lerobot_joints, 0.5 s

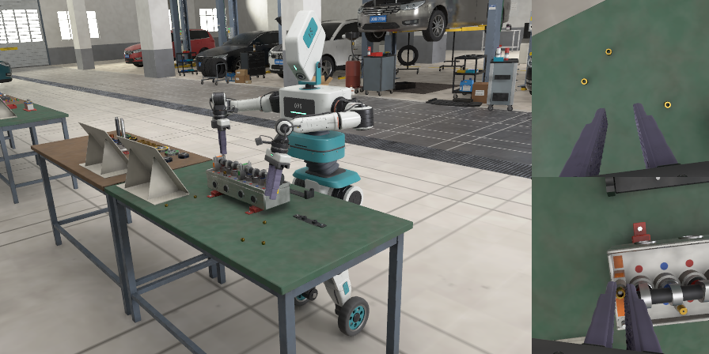R joints 75 64 -61 119 92 -107 -111, 386 -290 189, 0 1 -100, 27 96 1, 12. L joints 99 49 -100 84 92 -74 17, 586 288 158, 24 -8 -97, -31 -95 0, 36. Torso joints 386. Base. Camera 1668 1564 763, -61 -73 -30, -76 65 -5
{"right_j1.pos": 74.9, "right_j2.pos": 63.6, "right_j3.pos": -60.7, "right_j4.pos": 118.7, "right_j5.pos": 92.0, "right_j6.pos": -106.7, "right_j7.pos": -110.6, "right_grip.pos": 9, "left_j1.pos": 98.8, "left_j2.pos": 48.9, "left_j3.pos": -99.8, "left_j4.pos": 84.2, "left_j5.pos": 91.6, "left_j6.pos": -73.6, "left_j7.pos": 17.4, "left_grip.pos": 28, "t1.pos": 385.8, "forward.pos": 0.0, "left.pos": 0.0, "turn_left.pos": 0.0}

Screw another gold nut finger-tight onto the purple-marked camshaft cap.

{"right_j1.pos": 74.6, "right_j2.pos": 63.8, "right_j3.pos": -60.8, "right_j4.pos": 118.9, "right_j5.pos": 91.9, "right_j6.pos": -106.5, "right_j7.pos": -110.6, "right_grip.pos": 0, "left_j1.pos": 90.2, "left_j2.pos": 32.9, "left_j3.pos": -100.9, "left_j4.pos": 60.6, "left_j5.pos": 85.2, "left_j6.pos": -60.2, "left_j7.pos": 26.0, "left_grip.pos": 28, "t1.pos": 387.7, "forward.pos": -0.1, "left.pos": 0.0, "turn_left.pos": 0.0}
